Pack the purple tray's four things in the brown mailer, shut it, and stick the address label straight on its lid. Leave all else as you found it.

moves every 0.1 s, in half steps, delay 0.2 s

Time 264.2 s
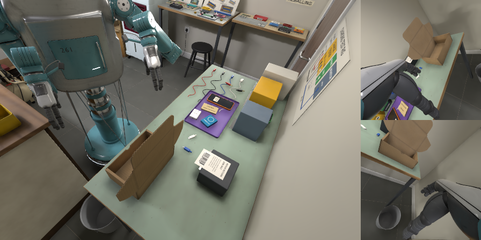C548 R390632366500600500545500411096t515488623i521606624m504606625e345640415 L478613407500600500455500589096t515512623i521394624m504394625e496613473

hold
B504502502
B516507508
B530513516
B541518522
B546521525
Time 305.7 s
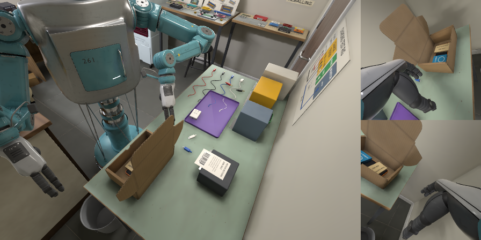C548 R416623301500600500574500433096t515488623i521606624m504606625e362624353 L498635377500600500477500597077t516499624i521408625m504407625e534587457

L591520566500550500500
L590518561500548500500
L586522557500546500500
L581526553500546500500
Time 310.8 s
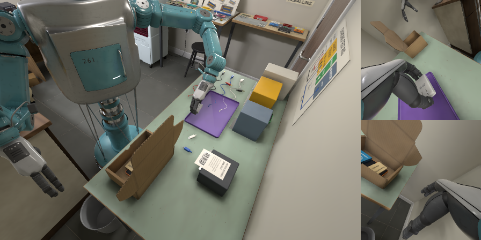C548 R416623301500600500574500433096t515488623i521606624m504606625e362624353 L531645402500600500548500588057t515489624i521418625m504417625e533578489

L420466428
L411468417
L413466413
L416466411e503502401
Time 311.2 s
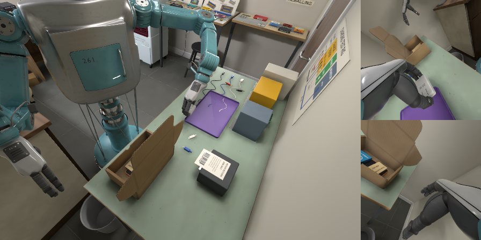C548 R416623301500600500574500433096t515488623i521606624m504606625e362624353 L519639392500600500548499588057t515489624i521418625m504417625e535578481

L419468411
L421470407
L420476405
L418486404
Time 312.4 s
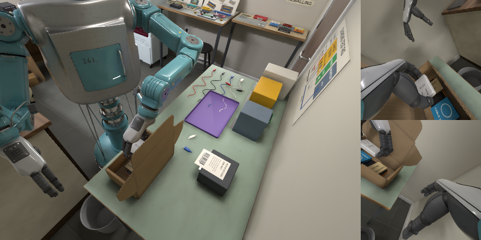C548 R416623301500600500574500433096t515488623i521606624m504606625e362624353 L471632331500600501552499585057t515489624i521418625m504417625e514582416

L505574493
L503570500497500500500
L501552502
L500538500
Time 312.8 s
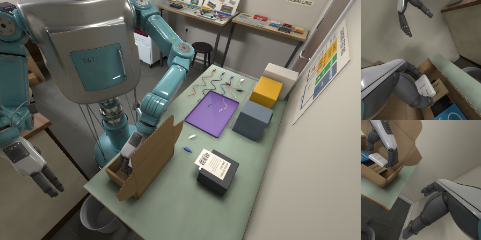C548 R416623301500600500574500433096t515488623i521606624m504606625e362624353 L470643325500600501554499584057t515489624i521418625m504417625e507587411

L500528500
L500514500
hold
L500504500
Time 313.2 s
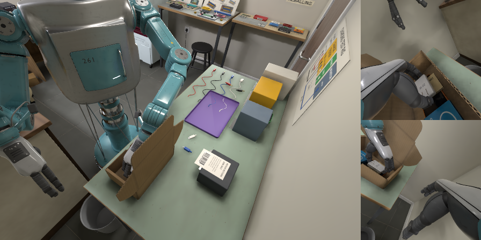C548 R416623301500600500574500433096t515488623i521606624m504606625e362624353 L470652325500600500554500584057t515489624i521418625m504417625e505592412

hold
Lt501487499i500508499m500505499
L501502502t500496500i500503500m500502500
Lt500501500i500499500m500499500
L500500500t500501500i500498500m500498500
Lt500502500i500498500m500498500
Lt500502500i500498500m500497500
Lt500505500i500496500m500496500
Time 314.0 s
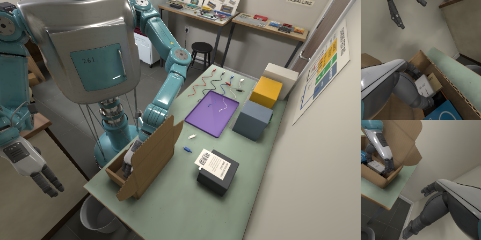C548 R416623301500600500574500433096t515488623i521606624m504606625e362624353 L470652325500600500554500584062t515492624i521415625m504415625e505593412

L500500500t500504500i500496500
Lt500502500
R501498502t500502501i500498501m500497500 L500496500
R510492503t500508501i500492501m500492500 L501476502
R521484507499498498500t500511501i500489501m500488500 L505450506e522470503
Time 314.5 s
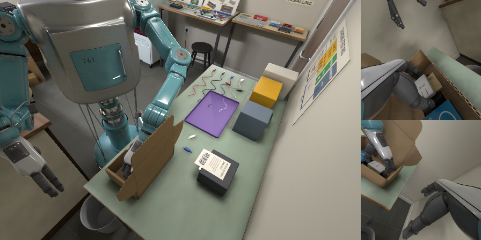C548 R416623301500600500574500433096t515488623i521606624m504606625e362624353 L470652325500600500554500584069t515495624i521411625m504412625e505593412

R532476511498496497500t500512501i500487500m500488500 L516432523
R541468516498496497500t500512500i500489500m500488500 L525426541
R548460518498496497500t500512500i500488500m500488500 L523432551499492506500
R555458520496494495500t500511500i500488500m500488500 L515442554496480511500
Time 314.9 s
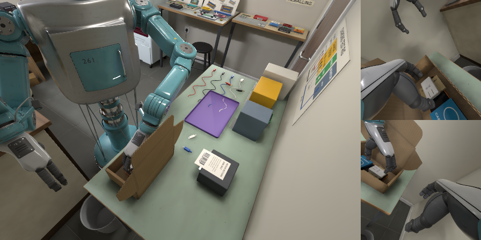C548 R421619303501600499575498434078t515500625i521592625m504594625e365623352 L472641328500600500554500584069t515495624i521411625m504412625e510588414

R556456519496494495500t500512500i500488500m500488500 L513458574495468517500
R555454520496494495500t500511500i500488500m500488500 L515468596495462522500
R556454522496494495500t500510500i500488500m500488500e531470481 L526480607493458526500
R556454522496494495500t500509500i500488500m500488500e524466479 L536492607493456526500
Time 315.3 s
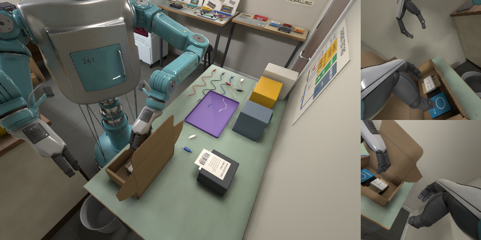C548 R433610307504600497577495437050t515514625i521578625m504579625e374619349 L476630343492600496538507592069t515495624i521411625m504412625e523583427

R555456520498494494500t500510500i500494500m500489500e518462475 L550502598493454526500
R555456520498494494500t500510500i500494500m500495500e523462477 L564506587493454526500
R555456520496496495500t500500499i500498500m500499500e523458477 L574510571493456526500
R557456521496496495500t501507498i500491498m500497499e525456480 L579510555492456525500
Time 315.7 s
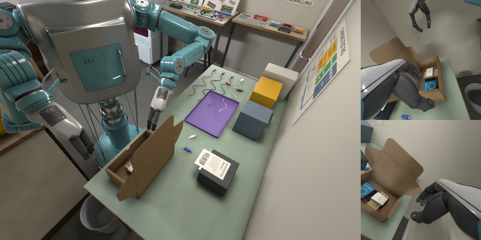C548 R445600312508600495580491441025t515525625i521566626m504565626e380612344 L484628364476596483503518598069t515495624i521411625m504412625e533586455

R558456518496496495500t500502500i500498500m500498500e523452481 L581510538492456525500
R558458518498496494500t500505499i500497499m500498499e521448478 L578506525492456525500
R561460515498496494500t501512497i500493498m500496499e518442478 L571502512492456525500
R561464513498496497500t500500501i500502500m500500501e519440482 L561500500492454525500
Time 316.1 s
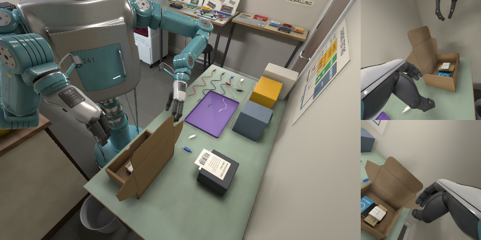C548 R459590317511599492581486444016t516530624i521561625m504563625e386599339 L503629375466588466463521591069t515495624i521411625m504412625e534585482

R564468510498496497500t500501500i500499500m500499500e523440487 L549494491492454525500
R566476509t499495502i500506502m500502501e524444491 L536490487492454525500
R565488507500498497500i500503501m500501500e522448495 L523486481492454525500
R563498506e521456501 L516484475492454525500
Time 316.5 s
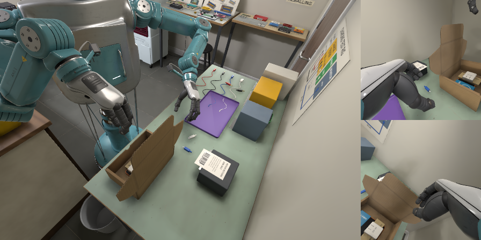C548 R471583319513599491582484446012t516534624i521559625m504561625e390589336 L513628374465580451435518574069t515495624i521411625m504412625e532587486

R558508505e526474507 L507480467492454525500
R552514505499498498500 L499476463490456523500
R541514503 L493472459491462520500
R527508502 L492474461494472515500
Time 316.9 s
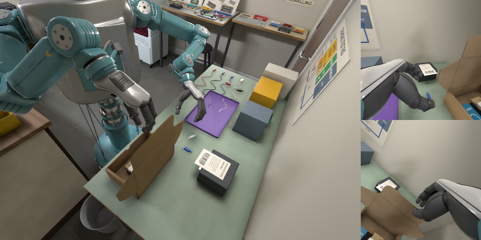C548 R484583320513599491583484446016t515532624i521562625m504562625e396579336 L516624367471570435412507547069t515495624i521411625m504412625e531594481

R511504501 L494484477497484510500
R503502500 L497494492500494503500
hold
hold
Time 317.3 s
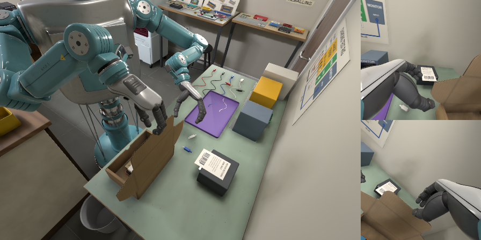C548 R489585320514599491583483447016t515532624i521562625m504562625e400579338 L515620360476565427405499531069t515495624i521411625m504412625e529601470

hold
R502514499 Lt500493500i500506500m500506500
R503528500502498499500 Lt500487500i500512500m500511500
R503534500 Lt500487500i500513500m500512500
R502532499 Lt500489500i500512500m500512500
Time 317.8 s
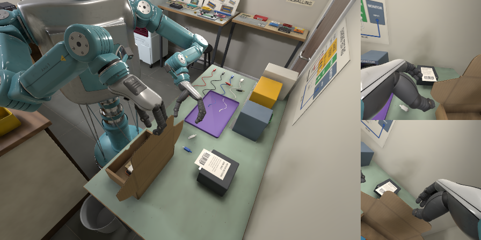C548 R489586320514599491583483447016t515532624i521562625m504562625e400580338 L515619360477565427405500531067t515494624i521412625m504412625e529601470

R500530500 Lt500490500i500512500m500512500
R500526500 Lt500491500i500512500m500512500
R500516500 Lt500491500i500510500m500510500
Lt500492500i500505500m500505500
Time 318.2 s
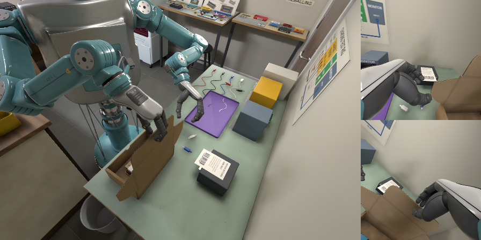C548 R490593320515599491583483447016t515532624i521562625m504562625e398584339 L515620360477565427405500531037t515480624i521428625m504427625e529601470

Lt500497500i500503500m500503500
Lt500497500
Rt500503500i500497500m500497500 Lt500498499i500503499
R500500500t500505500i500495500m500495500 Lt500499500i500501500
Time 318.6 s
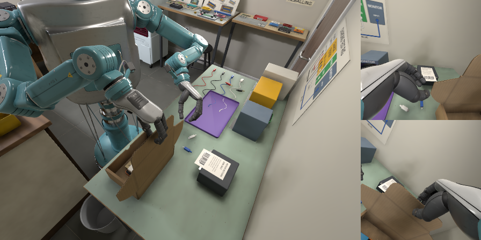C548 R490595320515599491583483447016t515532624i521562625m504562625e398586339 L515619360477565427405500531019t515471624i521437625m504437625e529601470

Rt500505500i500495500m500495500 Lt500494499i500504499m500502500
Rt500505500i500494500m500495500 Lt500500501i500499500m500501500
Rt500504500i500494500m500495500 Lt500497500i500501500m500501500
Rt500504500i500494500m500495500 Lt500502501i500497501m500499500
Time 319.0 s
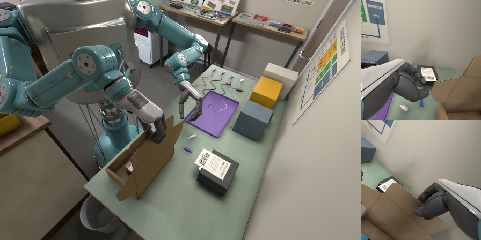C548 R490595320515599491583483447007t515536624i521558626m504558625e398586339 L515619360477565427405500531013t515468624i521440625m504438625e529601470

Rt500504500i500495500m500495500 Lt500501500
Rt500506498i500495498m500498499e488480489
Rt502518493i499488495m500495497e479462481
Rt504529486i498482490m501492494e478456479
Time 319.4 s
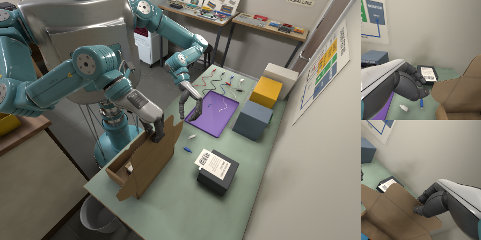C548 R490595320515599491583483447000t515538625i521553626m504553626e398586339 L515619360477565427405500531015t515468625i521438626m504438625e529601470

Rt504531484i498480489m501490494e481456482
Rt504531484i497479489m501489494e483454485
R496498501495500494500t504530485e473470486
R491500505487500480500i498478489e458504482
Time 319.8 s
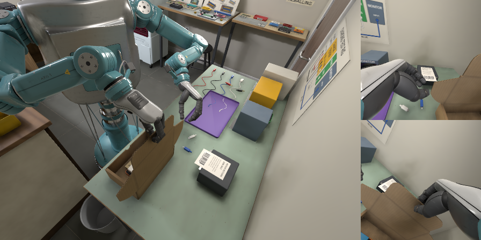C548 R490595320514599491583483447000t515541624i521553625m505553625e394577335 L515620360476565428405500531016t515469624i521438626m504438625e529601470

R486502508479500468500 Le503494500
R480504511476498460500
R477506513474498457500
R475508517472500456500
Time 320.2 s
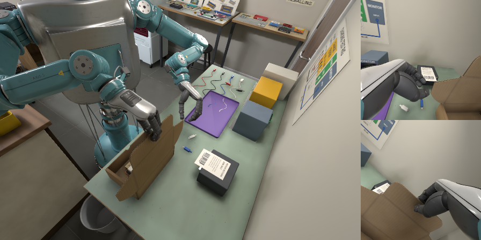C548 R488595321531593480579464450000t516541624i522553626m506553625e386576331 L515619360477565427405500531016t515469624i521438626m504438625e529601470

R474512518472500456500
R471520518474500457500
R472532517474500457500
R480548511475500459500
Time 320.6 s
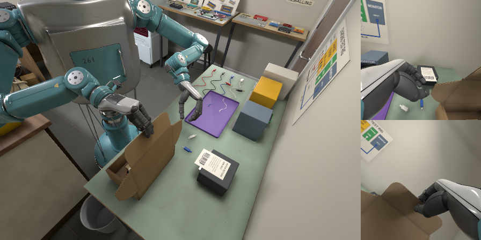C548 R484597324558573464562432461000t516541624i522553626m506554625e372592332 L515620360476565427405500531016t515469624i521438626m504438625e529600470

R491560505476500463500e470598562
R502570496478502466500t504527486i497476488m499487493e488590568
R511572488479502468500e505578567
R517570486482502471500e522548547
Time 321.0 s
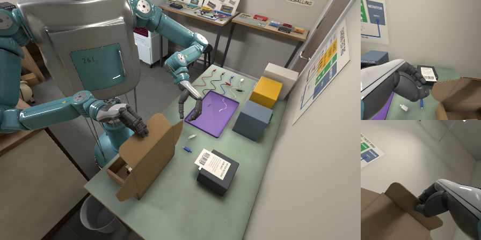C548 R480604326578541452534409478000t516542623i522554626m505554625e363617345 L515619361477565427405500531016t515469624i521438626m504438625e529600470

R519566482482502471500e536522525
R522562483483502472500t505531485i498479490m502489495
R520556484487500480500
R513544490
